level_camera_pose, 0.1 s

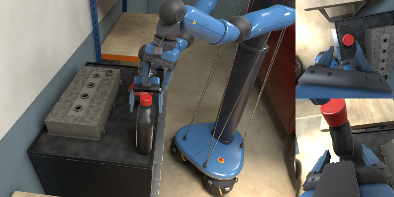R 12 546 636, -1 65 -76, -100 0 2, 94. L 37 409 614, -16 98 -10, -89 -10 45, 64. Camera 675, 2 61 79, 100 -3 0
R503636409499565424400500502094 L509602403484598490411490545064

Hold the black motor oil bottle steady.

R503641404500564423400500500094
